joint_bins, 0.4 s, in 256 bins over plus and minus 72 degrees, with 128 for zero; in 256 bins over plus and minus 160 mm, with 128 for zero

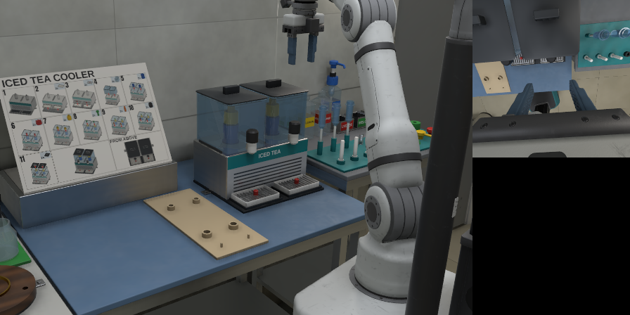R joints 32 26 59 0 95 -21, 551 -304 392, 0 0 -100, -18 -98 0, 59. Torso joints 387. Camera -405 960 691, 64 -68 -35, -72 -69 2

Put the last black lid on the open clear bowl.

done
